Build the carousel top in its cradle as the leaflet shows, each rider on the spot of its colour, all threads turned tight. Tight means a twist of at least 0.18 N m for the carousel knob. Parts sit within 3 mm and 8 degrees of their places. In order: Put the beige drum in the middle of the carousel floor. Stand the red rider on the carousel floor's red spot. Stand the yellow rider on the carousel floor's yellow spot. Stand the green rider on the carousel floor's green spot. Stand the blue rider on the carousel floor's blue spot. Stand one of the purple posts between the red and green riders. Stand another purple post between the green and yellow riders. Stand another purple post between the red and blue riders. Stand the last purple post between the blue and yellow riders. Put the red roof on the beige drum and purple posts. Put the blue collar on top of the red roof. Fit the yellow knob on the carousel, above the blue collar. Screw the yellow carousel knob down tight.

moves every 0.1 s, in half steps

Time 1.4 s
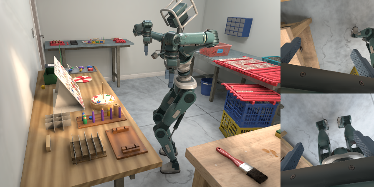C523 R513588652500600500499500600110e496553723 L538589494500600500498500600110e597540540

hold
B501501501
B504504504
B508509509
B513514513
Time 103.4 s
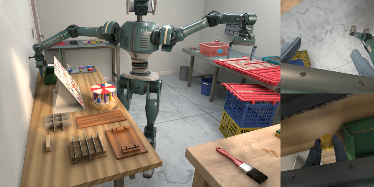C523 R310631632499600500470500595025e369552670 L645567540500600500405500531110e621518611

R502398517502494499500e513490543
R507394510500496500500
R513390504
R523390501
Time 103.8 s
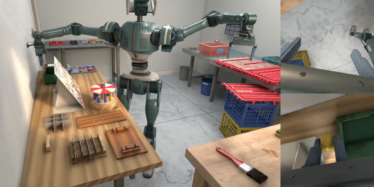C523 R313609634499600500467500595025e372550678 L645567540500600500405500531110e621519611

R532394501502498499500
R552406504502496499500
R575422510499492498500e528496549
R595450518499486498500e540500563
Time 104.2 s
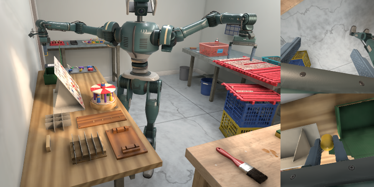C523 R325590636499600500463500593025e377548686 L645567540500600500405500531110e621519611

R607478523499480498500
R614496519501476497500
R616502509501474497500
R610506485498470496500
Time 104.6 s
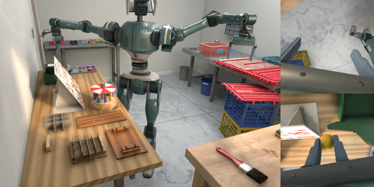C523 R348589639498600501448498585025e387547700 L645567540500600500405500531110e621519611

R600510459498468496500e510508511
R585514433500464496500
R569516416501462497500
R563516408499460498500
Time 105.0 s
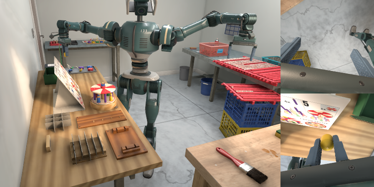C523 R365591625499600501427499569025e385548698 L645567540500600500405500531110e621518611

R562516407499460498500
R563516408499462498500
R565516412499462498500
R566516416499462498500
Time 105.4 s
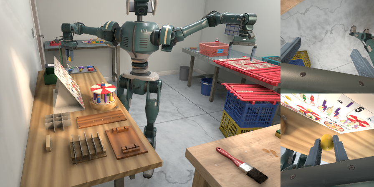C523 R378595606500600501411499546025e375549682 L645567540500600500405500531110e621518611

R570514418497460499500
R575516423498460501500
R576516429500462500500
R578518430499462498500
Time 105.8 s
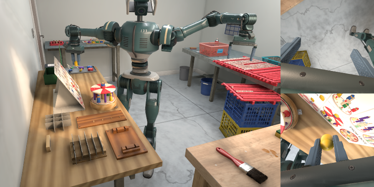C523 R393598590499600500402499519025e367552662 L645567540500600500405500531110e621518611

R580518433499460498500
R585518438499460498500e494514390
R584516440500462500500
R588516443500462500500
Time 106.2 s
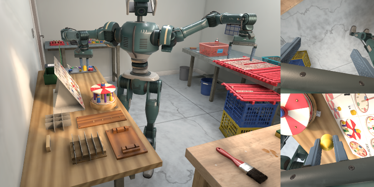C523 R411601577499600500401499490025e366556639 L645567540500600500405500531110e621519611

R589518446499462498500
R591520450499460498500
R589520451499462498500
R582526457500466500500
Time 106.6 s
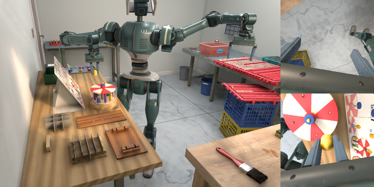C523 R430606567500600500407500463025e371560616 L645567540500600500405500531110e621519611

R571532463500470500500
R551534473497478499500
R535534481497486499500
R518522491499494498500
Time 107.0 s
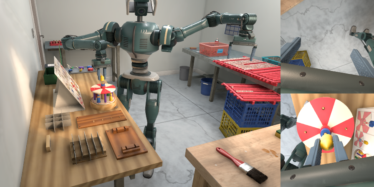C523 R440613561500600500413499450025e378564604 L645567540500600500405500531110e621519611

hold
hold
hold
R500502500
R501506502
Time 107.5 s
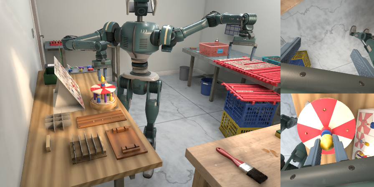C523 R440613561500600500413500450025e379565604 L645567540500600500405500531110e621519611

R501510502
R501510502501500502500
R501510502
R501510502
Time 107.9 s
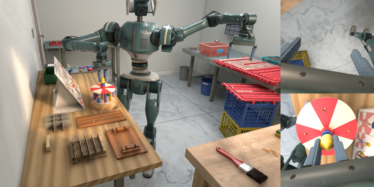C523 R440615562499600500413499450025e379565604 L645567540500600500405500531110e621519611

R501510502
R500510500
R500508500
hold
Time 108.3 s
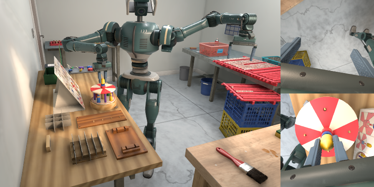C523 R440617562499600500413499450025e379566604 L645567540500600500405500531110e621519611

R500502500
hold
hold
R500502500502542499500
R500502500502586499500e500500500
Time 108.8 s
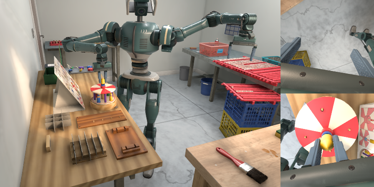C523 R440617562499600501405500468025e379567604 L645567540500600500405500531110e621519611

R500502500500606500500
R499502498499608498500
R499502498499608498500
R499502498500608500500
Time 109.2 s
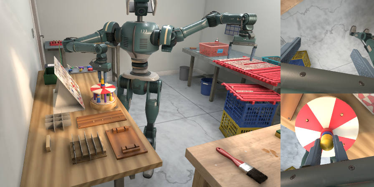C523 R440617562500600501410500543025e379568604 L645567540500600500405500531110e621519611

R500502500500608500500
R500502500500608500500
R500502500500608500500
R500502500500608500500
